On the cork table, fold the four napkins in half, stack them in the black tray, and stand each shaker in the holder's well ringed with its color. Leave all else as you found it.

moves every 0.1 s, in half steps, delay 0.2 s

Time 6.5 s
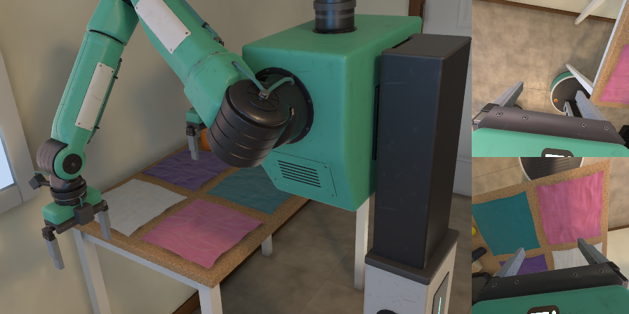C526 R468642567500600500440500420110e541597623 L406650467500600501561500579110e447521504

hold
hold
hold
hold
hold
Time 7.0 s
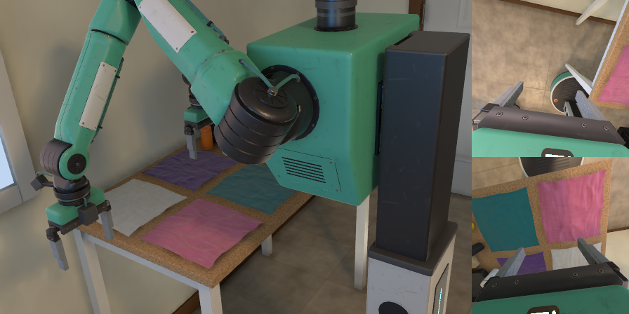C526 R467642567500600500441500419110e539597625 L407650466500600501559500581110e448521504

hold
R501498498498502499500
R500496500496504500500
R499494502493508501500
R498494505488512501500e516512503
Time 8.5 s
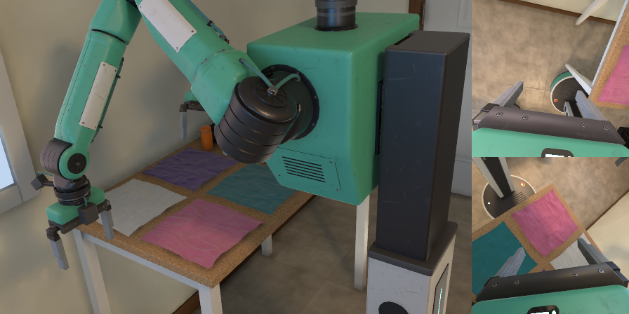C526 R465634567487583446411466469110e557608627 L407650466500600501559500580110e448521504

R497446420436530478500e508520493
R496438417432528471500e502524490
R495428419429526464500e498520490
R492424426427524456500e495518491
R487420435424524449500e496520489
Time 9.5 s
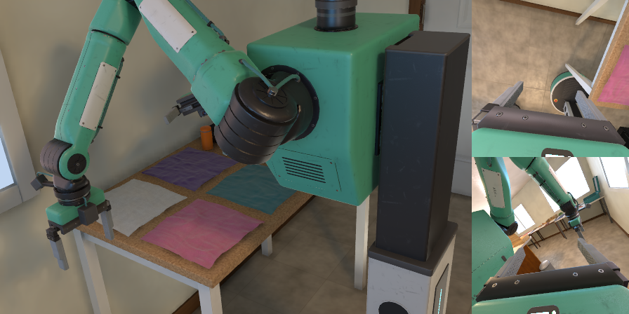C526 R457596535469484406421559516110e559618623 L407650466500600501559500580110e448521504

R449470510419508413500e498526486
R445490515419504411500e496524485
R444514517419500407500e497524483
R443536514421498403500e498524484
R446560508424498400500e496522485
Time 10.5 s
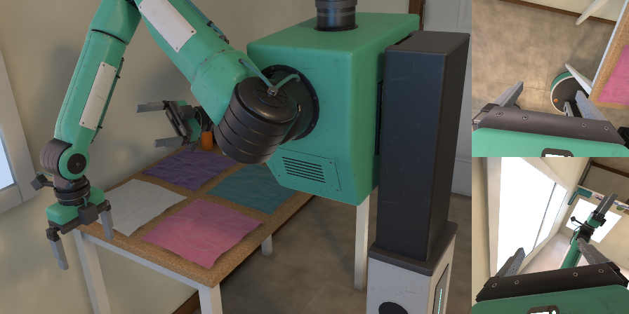C526 R431618538416500446551536421110e557628616 L407650466500600501559500580110e448521504

R513590499518504440500e479480508
R524582506525502445500e479480508
R532574512529500450500e479480508
R538564517532498453500e479478508
R545558522531498455500e479478508
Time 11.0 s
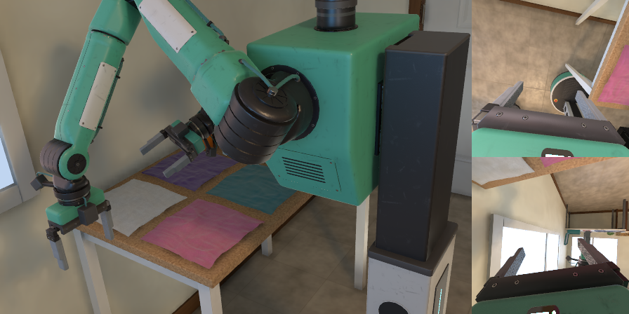C526 R437641540428551453563521425110e552624617 L407650466500600501559500580110e448521504

R551550523529498456500e481480507
R555544525528496458500e482484505
R556534527528494462500e482482505
R557528530527494464500e482482505
R557520530525496465500e483484503
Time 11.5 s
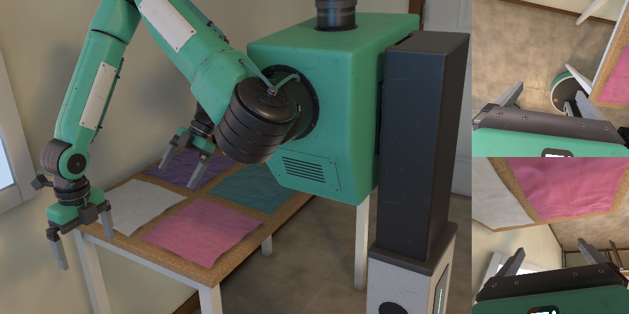C526 R449653546452582468571515431110e548619619 L407650466500600501559500580110e448521504

R556514527524496467500e484486502
R552508526522494470500e486486502
R549504527519494471500e486488502
R545500527518496475500e488490501
R539498524517496477500e488490501
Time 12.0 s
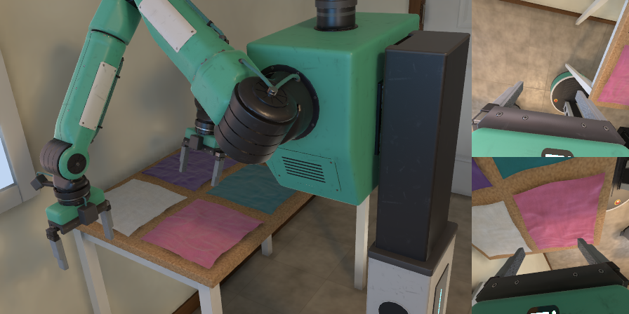C526 R463656554479597485578507437110e545615620 L407650466500600501559500580110e448521504

R535496520515496481500e490490502
R529494518512496483500e493492501
R525494513510496487500e494496499
R521494512508498488500
R516496507506498492500
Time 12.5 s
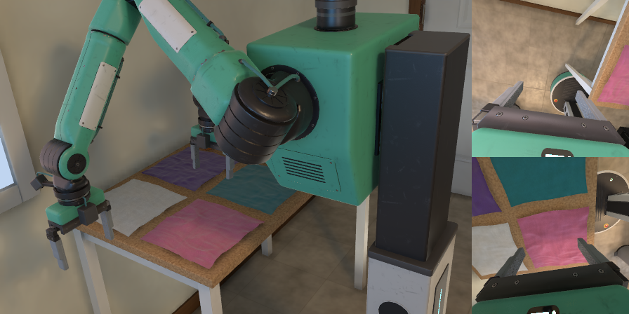C526 R472656560497600498581501441110e544613621 L407650466500600501559500580110e448521504

R509496504
R504498500503500499500
hold
R501498498
hold
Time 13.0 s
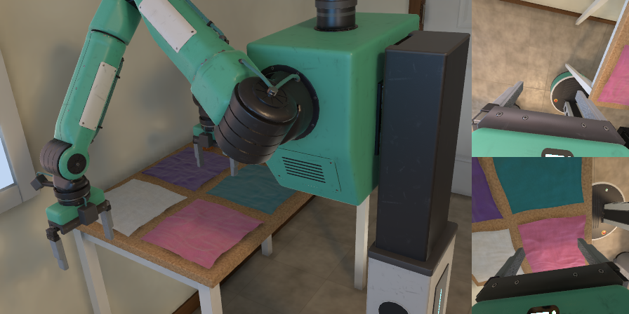C526 R473655561500600500581500441110e543612621 L407650466500600501559500580110e448521504

hold
hold
hold
R502498496
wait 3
L502500495
L504502486496506498500
L507504475492514499500
L509506460486522496500
L513508442481528494500
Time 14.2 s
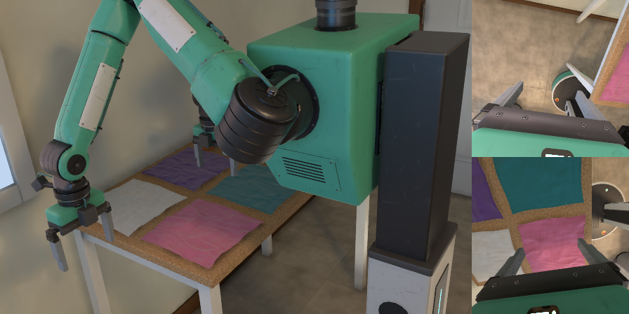C526 R473655561500600500581500441110e543612621 L408651463501600497565502576110e447522505

L517510429477538492500
L521510415473546488500
L522506402471554482500
L522500393467560476500
L523492385465566471500
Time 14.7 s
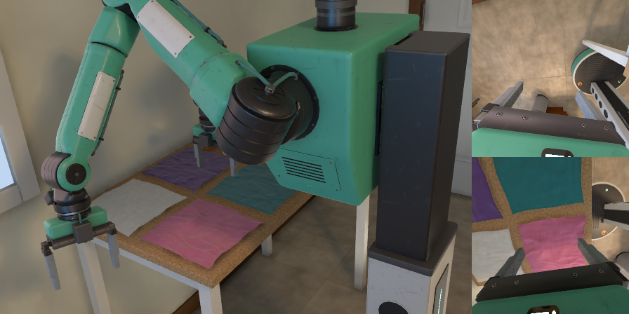C526 R473655561500600500581500441110e543612621 L412653444505597475588508548110e444530507

L523486381463572466500
L523476376461576456500
L521468376458580446500e490578522
L517460380460582438500e494584524
L514452386461582430500e496586523
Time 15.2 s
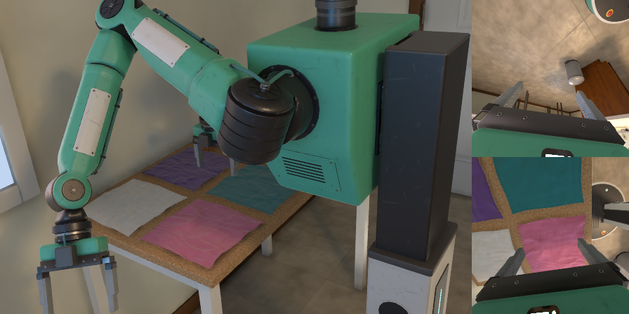C526 R473655561500600500581500441110e543612621 L418648409508576436593472477110e439543509

R503498499 L511444393461580421500
L505440401461576417500
L500440412461574410500
L497440424462568404500
L495442434462564400500
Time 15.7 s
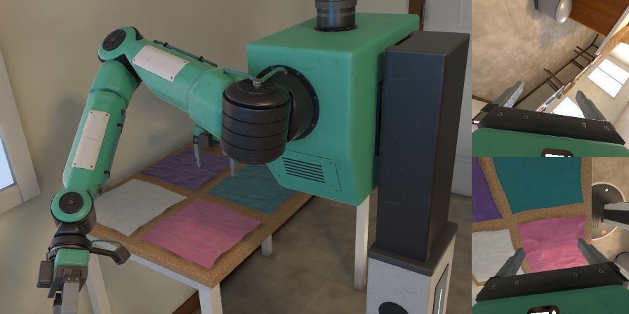C526 R473655561500600500581500441110e543612621 L419635385500549413527416453110e436562511

L493446447465558401500
L491450457465552401500
L492456464467548402500e513576501
L493464471468542405500e512568499
L493468477469536407500
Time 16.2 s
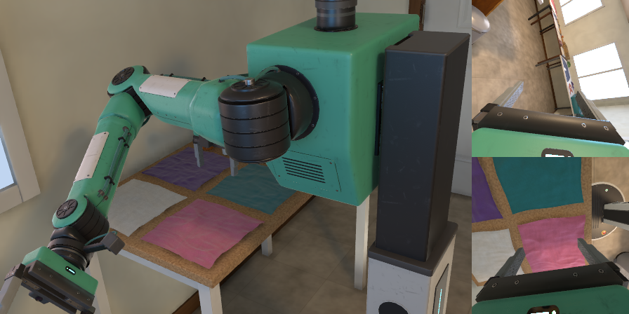C526 R473655561500600500581500441110e543612621 L417621372485526404430429492110e438583512

L495474482471532413500
L496480485474528420500
L499484488477524428500e513546495
L500488491480518436500
L501490492483516446500
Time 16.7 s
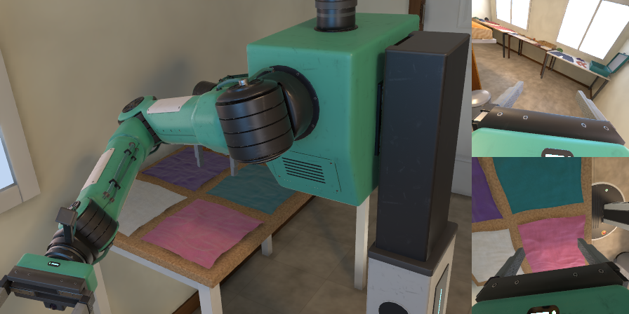C526 R473655561500600500581500441110e543612621 L415615367474518405404501527110e441598511

L502492495486512454500
L503494497490510465500e507516499
L503496497494506475500
L503498497496504485500
hold
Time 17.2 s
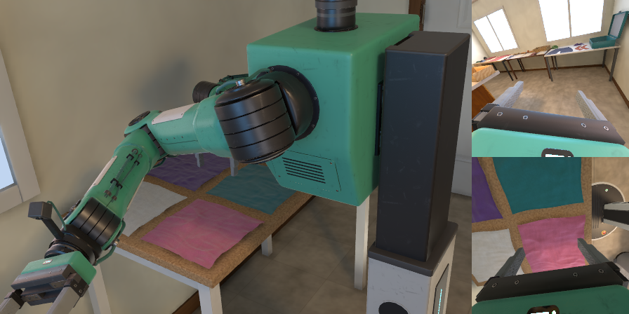C526 R473655561500600500581500441110e543613621 L415613366471517406416542534110e442605509

hold
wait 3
L503498497
hold
hold
hold
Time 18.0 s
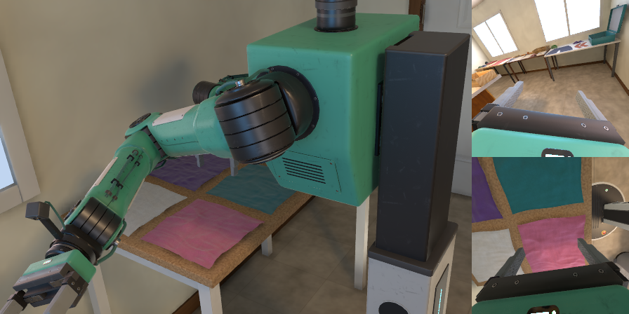C526 R473655561500600500581500441110e543613621 L415613366470517406417543534110e443606509

hold
L501498498
L498496499501500503500
L494494499500502504500
L491492500502504505500e505504502
L490490502503504508500e505504502
L488486503504504511500e505502504
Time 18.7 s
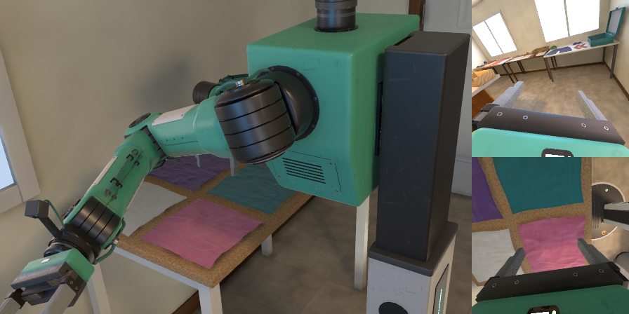C526 R473655561500600500581500441110e543612621 L414612367469517407416541536110e443606509

L484484506506506511500e505504502
L481482507507506514500e505504502
L479480508507506514500e505506502
L475478511508506517500e507508503
L476476514511508518500e506508501
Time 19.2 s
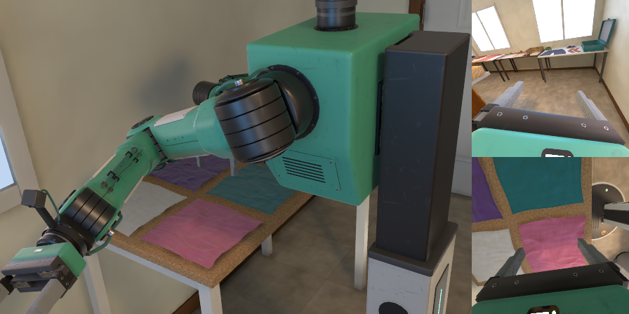C526 R473655561500600500581500441110e543612621 L409608369462518409414529542110e443608509

L476474515511508518500e507508503
L475474517513508521500e508510501
L473474521514508522500e510512502
L476472524517508521500e510512502
L477472527519506522500e511512500
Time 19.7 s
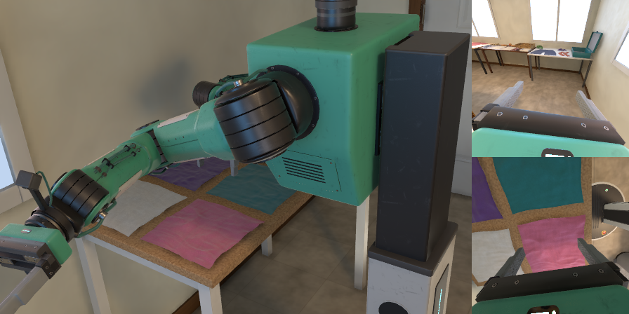C526 R473655561500600500581500441110e543612621 L401602373453520414414509550110e445610508

L478472530521504522500e511514500
L481472533522504523500e513516501
L484472536525502522500e513516499
L487474538527500523500e513516499
L493474541529500524500e513516499
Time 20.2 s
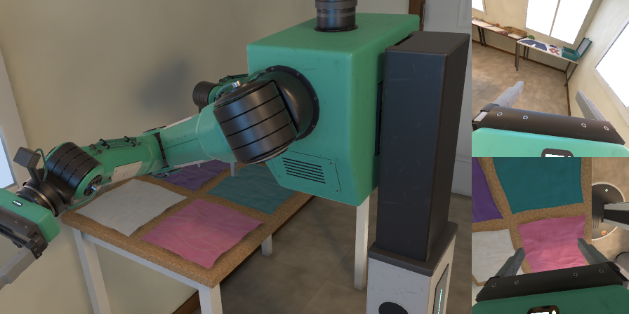C526 R473655561500600500581500441110e543612621 L395594383445527421417481552110e447614508

L496476544531498523500e513518499
L501476547533494524500e516518498
L505480548534490522500e515522496
L504480550530488516500e513534486
L496484542515488500500e502556461
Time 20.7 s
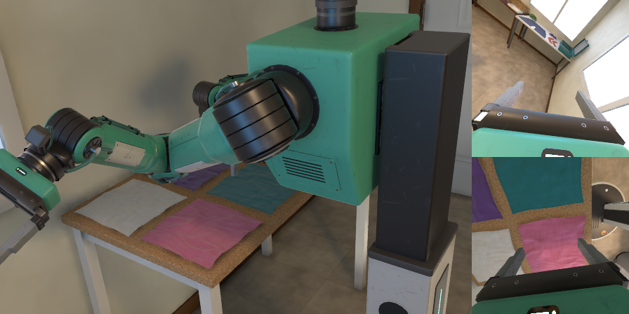C526 R474655561500600500581500441110e543612621 L394588397441538428422448536110e451619507

L485492524491492476500e493580429
L475498506470498454500e484594399
L472500494456500441500e483594381
L475504493449498433500e489592368
L481506498447494432500e498584359
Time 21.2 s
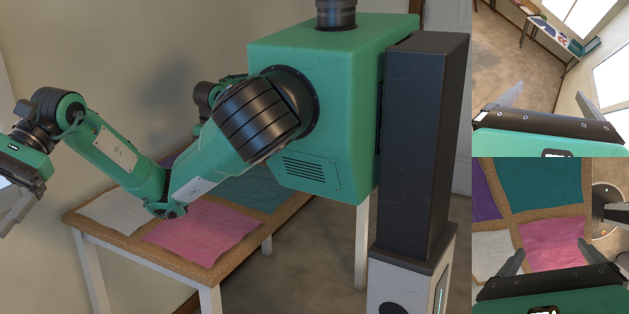C526 R473655561500600500581500441110e543612621 L390587402456540420410477537110e449639487

L487508505445488432500e506572351
L491512509442482434500e512560347
L498516514439478435500e517548341
L502520521440476438500e519532340
L503520532438478439500e518514344
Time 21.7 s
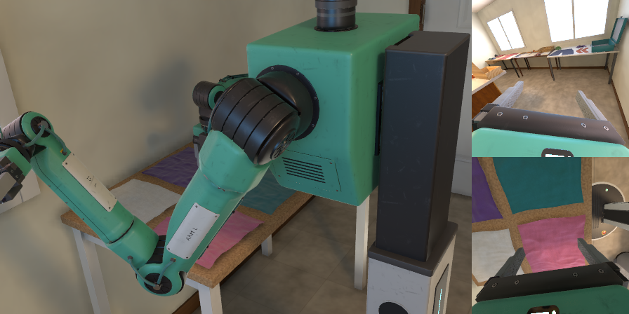C526 R473655561500600500581500441110e543613621 L386590404486510401416551517110e451657447

L500518544439482435500e509496353
L495512555446488430500e495478370
L490508561455492425500e484466390
L487512562463494422500e478460411
L482526569472504417500e475462434
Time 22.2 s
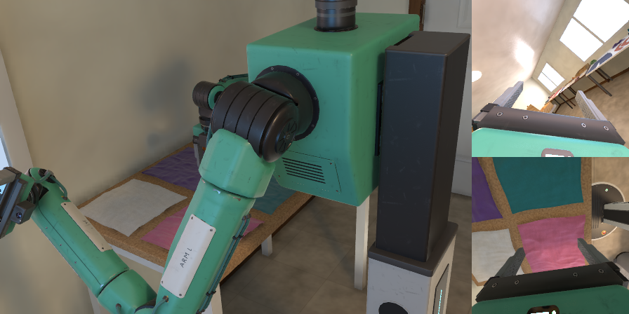C526 R473655561500600500581500441110e543612621 L385595416490463408462587469110e452655410

L475540585487524411500e474472466
L475548600503540411500e476484500
L482548613506552417500e478492519
L496550625505558421500e478496525
L511552632498562427500e478496525
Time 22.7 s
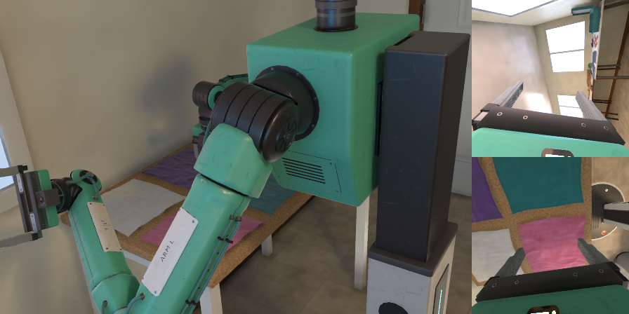C526 R473655561500600500581500441110e543612621 L379607440441478422523587458110e447649402

L523552635495566432500e478492525
L527554630499564443500e478492525
L525554621510556454500e473488525
L519554609523546460500e471486524
L516554601534536463500e470482524
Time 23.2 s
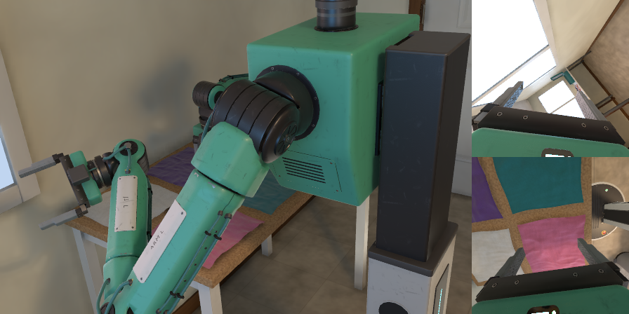C526 R473655561500600500581500441110e543612621 L384622474409522466540568438110e441647408

L517552593540526465500e469480521
L523548585541520463500e469480521
L531544578538516460500e470480522
L539540574537512457500e471478520
L546536569535506456500e471476520
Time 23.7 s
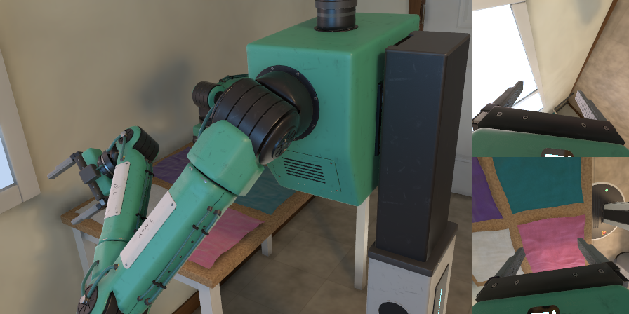C526 R473655561500600500581500441110e543613621 L392638500421561502552570451110e433642413

L554530561530504457500e472476518
L559526553527502455500e474476519
L562520548523498453500e475476517
L563516541521496454500e477476518
L565510536516494455500e477478516
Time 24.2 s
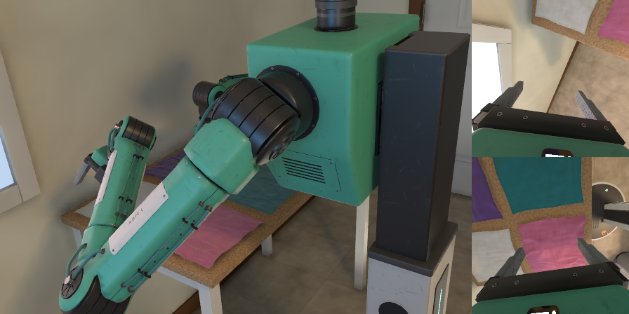C526 R473655561500600500581500441110e543612621 L407646515451585520577553464110e426636418

L566506530513494456500e478478514
L566502523511492457500e480478515
L566498519507490459500e481478513
L563494515502492461500e482478516
L565494512499496462500e482476516
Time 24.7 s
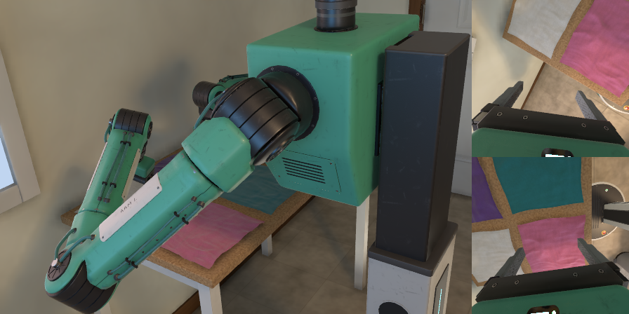C526 R473655561500600500581500441110e543613621 L422648520482595525593525473110e421630421

L567496508494502469500e478472519
L559500505489508480500e475466522
L546506501487516490500e476466524
L532512497487522499500e479470523
L522514495488522503500e482472520
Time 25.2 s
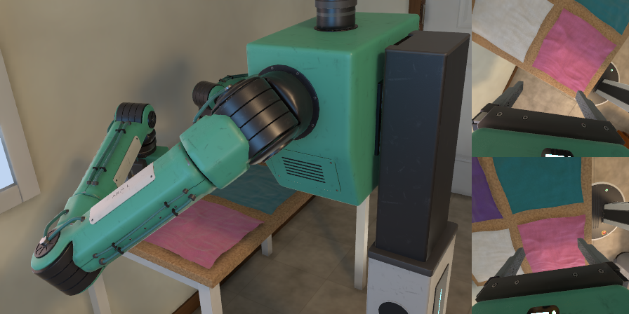C526 R473655561500600500581500441110e543612621 L438648522505598518595501468110e415622426

L516514494489520506500e485474519
L512512492489520506500e486476516
L510512492491518505500e489480515
L509510491491516505500e490480513
L506508492492512503500e491482511
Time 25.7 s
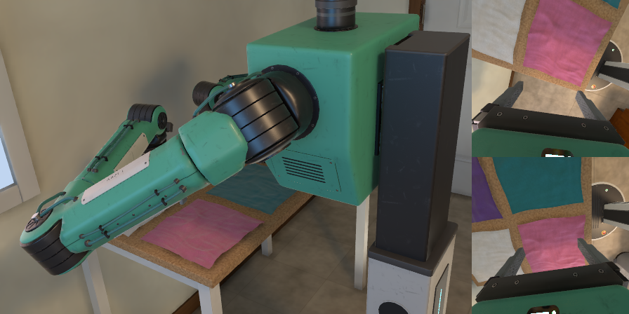C526 R473655561500600500581500441110e543612621 L442652521503600507587501451110e411616430

L506506492494510504500e491484509
L505506494494510504500e493488510
L503504493495508502500e495490506
L502502495497504501500e497492503
L502502496497502501500
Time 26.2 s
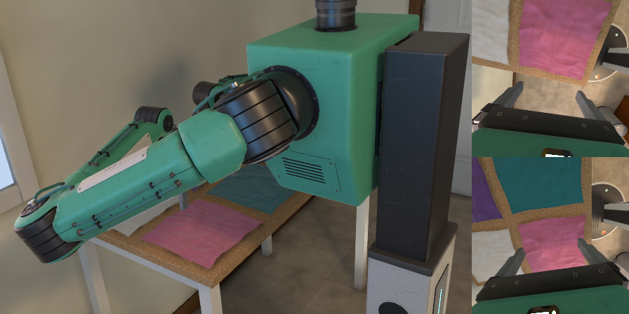C526 R473655561500600500581500441110e543612621 L443655519500600501582500442110e409612432

hold
L503498499500502500500
hold
hold
R501508498500500500490 L502508501500500500490
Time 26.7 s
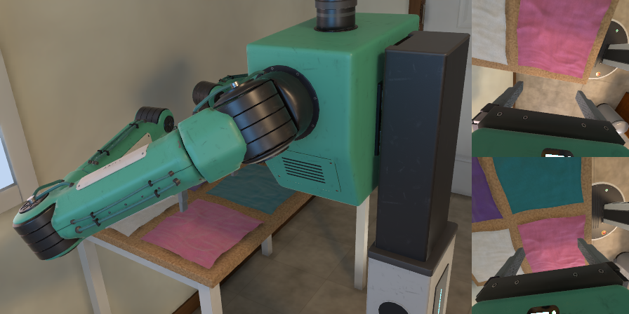C526 R473655561500600500581500441110e543612621 L443655519500600500581500441110e409611433

R501518498500500500480 L505520502500500500480
R502534496 L508534506
R503548497500500500490 L510546511500500500490
R502558496 L511558514
R502564496500500500490 L513566515502500501490
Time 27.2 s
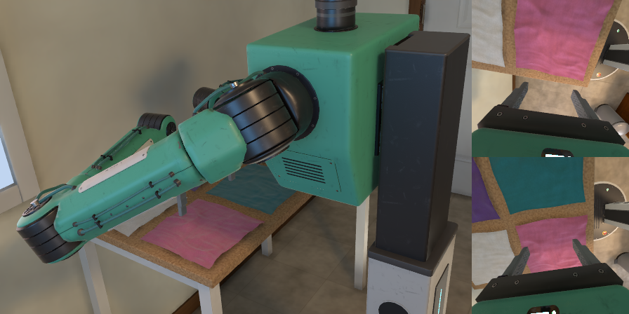C526 R473664561500600500581500441080e544616620 L444664521500600500581499441079e410615434

R502568495 L514568513
R502568496500500500490 L514566513500500500490
R502564496 L513562515
R502554496499500502489 L510554511500500500490
R502538496 L507538508
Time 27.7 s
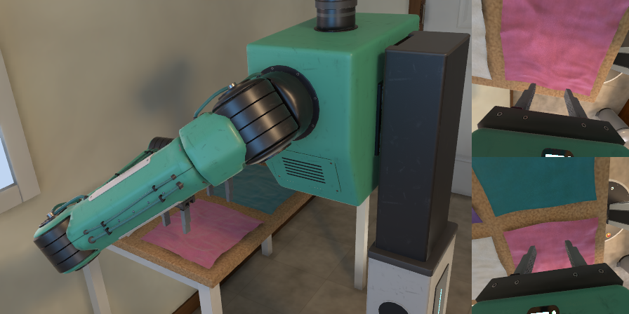C526 R473682560501600500581499441051e546623617 L447682525500600500581499441051e415623437

R503524499502500501500 L507524503
R501510498 L504510502
hold
hold
hold
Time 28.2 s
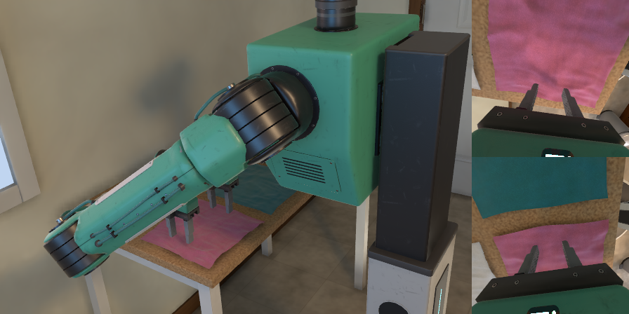C526 R473686559500600500581500441049e547625615 L448686525500600500581500441050e416626438

hold
R503504499 L503504499
R503510499 L503510499
R503516499 L503516499
R503518499 L501518498
R503518497 L503518499
R503516497 L503516499
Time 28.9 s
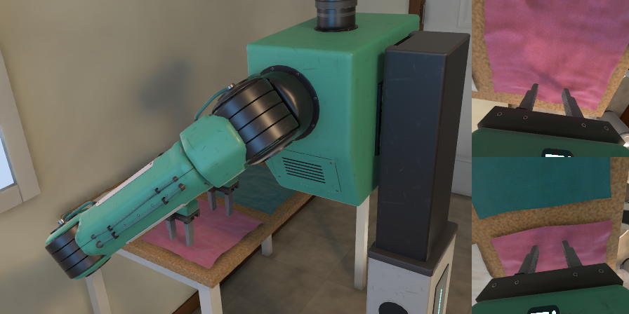C526 R473690560500600500581500441049e548626615 L448690525500600500581499441050e417627438

R501512498 L501510498
R500506500 L501506498
R500504500 L501504498
hold
R500506500
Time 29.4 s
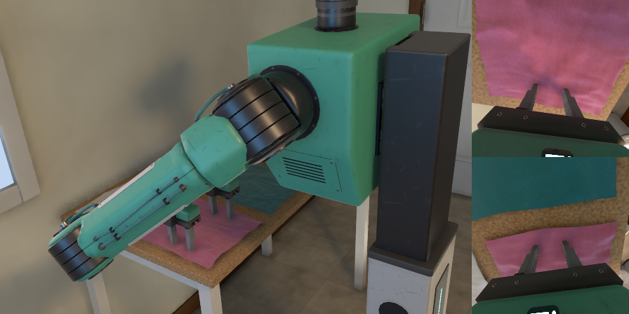C526 R474692559500600500581500441049e548627614 L448693525500600500581500441050e418628437

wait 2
R500504500500500500496 L500502500500500500495
R500502500500500500492 L500502500500500500490
L500502500
R501502498500500500495 L500502500501500503496
hold
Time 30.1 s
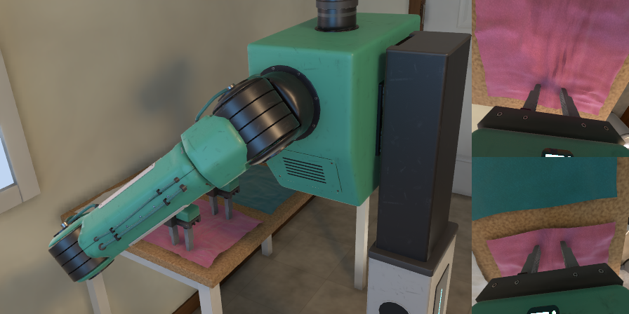C526 R473692559500600500581500441041e548627614 L448693525501600500581499441040e418628438

hold
R503502499500500500495 L500502500500500500495
hold
hold
R503502499500500500495 L500502500501498503496
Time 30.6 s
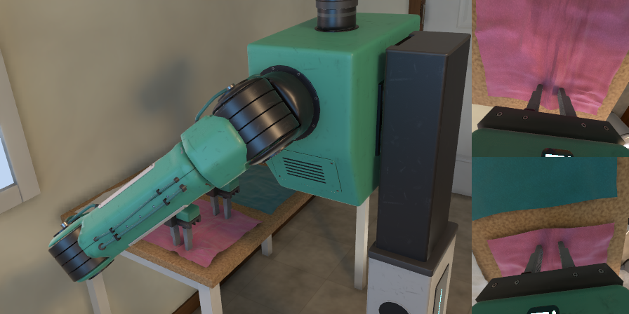C526 R473692559500600500581500441032e548627614 L448693525501600500581499441032e418628438

hold
L500502500500500500497
R500502500500500500496 L500502500500500500495
hold
R500502500500500500497
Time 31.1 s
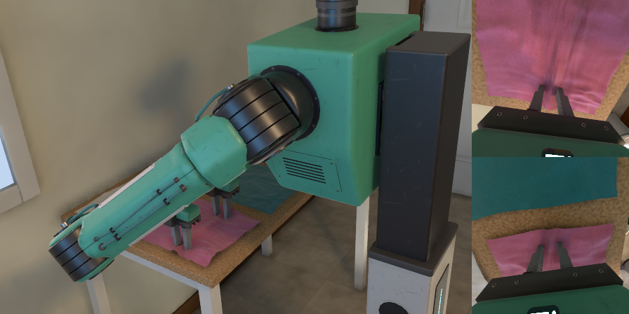C526 R474692559500600500581500442024e548627614 L448693525501600500581499441023e418628438

hold
hold
R503502499500500500497 L500502500502500501495
hold
hold
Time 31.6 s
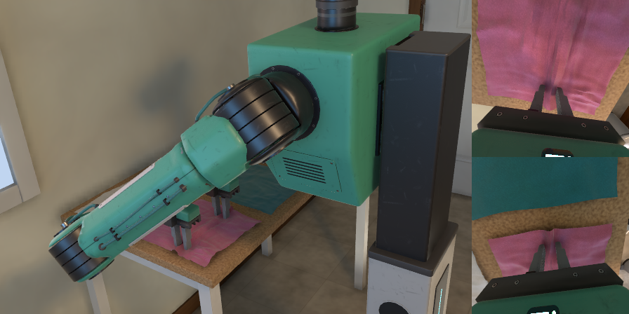C526 R473692559500600500581500442019e548627614 L448693525501600500581499441019e418628438

L500502500499500502500
R503502499500500500495 L500502500499500502495
hold
hold
hold
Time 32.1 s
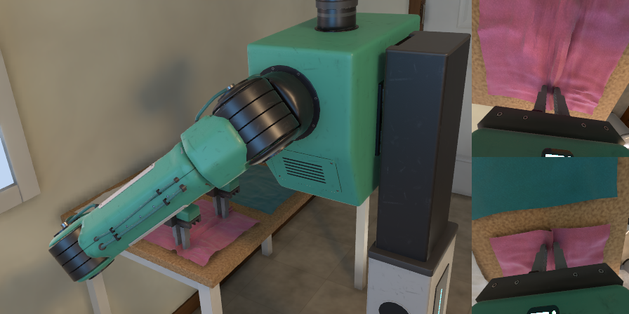C526 R473692559500600500581500442015e548627614 L448693525500600500581499441014e418628438

R502502501501502498494 L500502500502500501494
hold
R502502501500500500500
hold
R502502501500500500495 L501502498499500502495
hold
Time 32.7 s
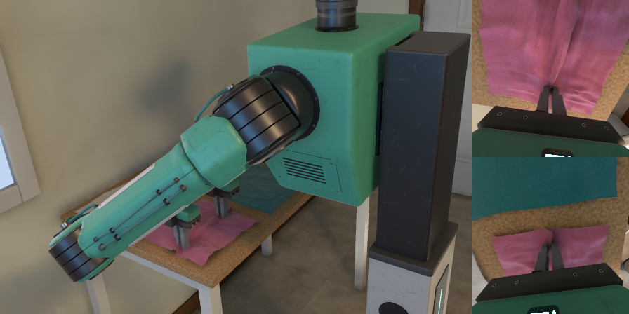C526 R473692559500600500581500441007e548627614 L448693525500600500581500441007e418628437

hold
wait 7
R502496501 L498496499
R500486500 L498486499
R499472502 L498474499
R499462502 L500464500
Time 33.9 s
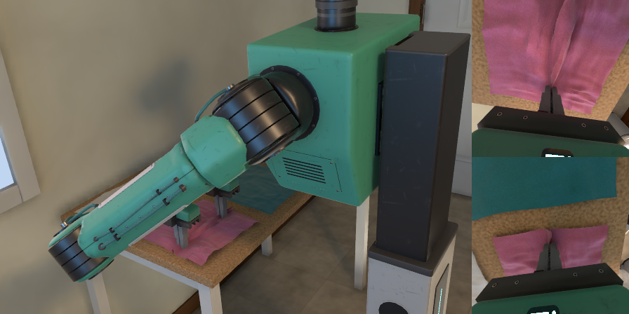C526 R473690559500600500581500441002e548627614 L448691525500600500581500441002e418628438

R499458502 L499458502e488478508
R497458503 L497456503
R491456505 L491456505
R490454507 L488454508
R484450510 L484452510
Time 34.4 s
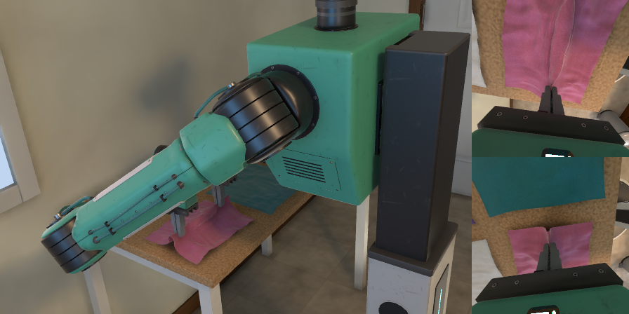C526 R472679561500600500581500441002e546623616 L446680527500600500581500441002e415623439

R481450513 L483450514
R479450517 L480450515
R477452518 L475452517
R477458518 L477458518
R477462518 L477462518
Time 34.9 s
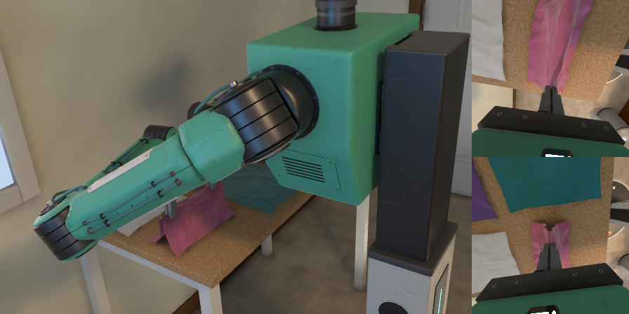C526 R467668564500600500581500441002e542617618 L441669530500600500581500441002e412617442

R477470518 L477470518
R475474517 L475474517
R475478517 L475478517
R475480517 L475482517
R480486515 L481486513
